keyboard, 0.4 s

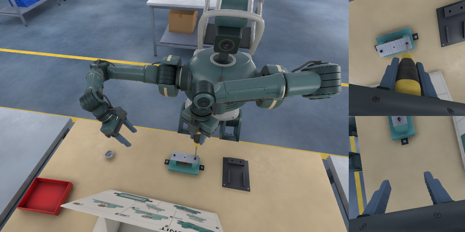R -179 642 474, 50 86 -9, -18 0 -98, 60. L 79 578 420, 1 100 1, 76 0 -65, 29. Base. Camera 790, 0 74 67, 100 1 0

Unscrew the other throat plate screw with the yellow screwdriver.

L> a1 w1 e49 x29
